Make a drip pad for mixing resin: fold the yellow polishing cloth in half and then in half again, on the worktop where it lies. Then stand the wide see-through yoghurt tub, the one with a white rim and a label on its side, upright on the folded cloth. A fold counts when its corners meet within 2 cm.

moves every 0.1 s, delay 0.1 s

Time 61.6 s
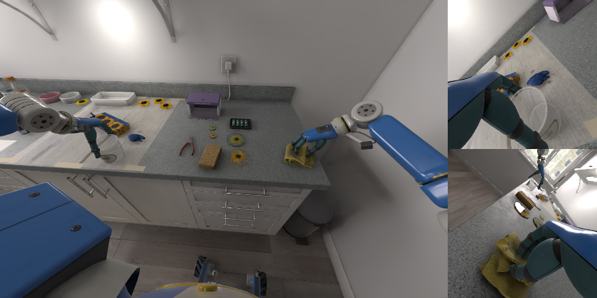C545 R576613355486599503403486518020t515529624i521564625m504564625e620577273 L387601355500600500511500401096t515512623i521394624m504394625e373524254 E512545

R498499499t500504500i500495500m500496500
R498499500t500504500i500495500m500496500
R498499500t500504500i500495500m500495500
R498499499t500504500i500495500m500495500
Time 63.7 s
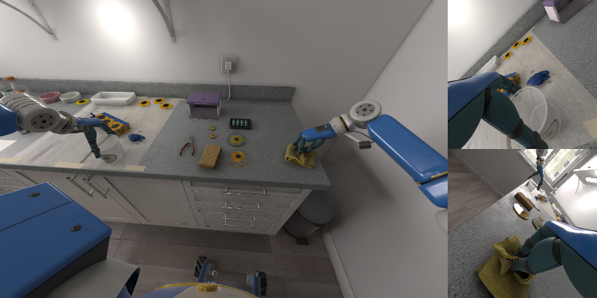C545 R575612355484599503403484518000t515537626i521551626m502549625e620578273 L387601355500600500511500401096t515512623i521394624m504394625e373524254 E512545

R512488497503500514500m503488493
R510493496503500512500
R505497497501500506500
R502498499
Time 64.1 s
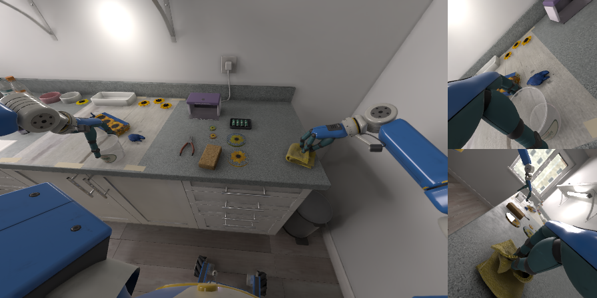C545 R578608354468595506407468517000t515537626i521551626m503549625e621580271 L387601355500600500511500401096t515512623i521394624m504394625e373524254 E512545

hold
Ri496471484
hold
hold
R499499498
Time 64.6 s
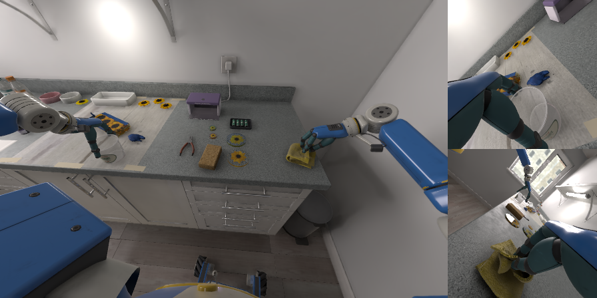C545 R578608355468595506407468517000t515537626i522551626m503549625e621580271 L387601355500600500511500401096t515512623i521394624m504394625e373524254 E512545

hold
hold
hold
R500498499501500504500t505540479i496474486m502490494
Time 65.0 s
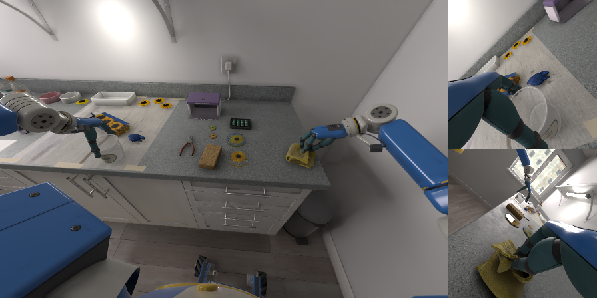C545 R578608354468595506407468517000t515537626i522551626m503549625e621581271 L387601355500600500511500401096t515512623i521394624m504394625e373524254 E512545

R500497499502500508500t502524490i498488494m501498497
R500497499502500510500t500503498i499505500m501508500
R500498499502500509500t500495499i499509499m500510500
R500498499502500508500t500493499i500508498m500510500
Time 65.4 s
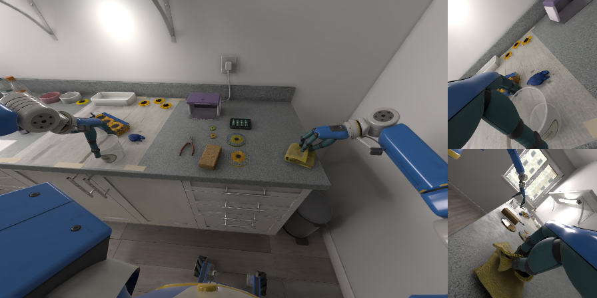C545 R577607355458590508411457516001t515539625i521556626m504554625e620583270 L387601355500600500511500401096t515512623i521394624m504394625e373524254 E512545

R500498499501500507500t500493499i500507498m500508500
Rt500497500i500503500m500503501
Ri500500501m500500501
R500498499i500498501
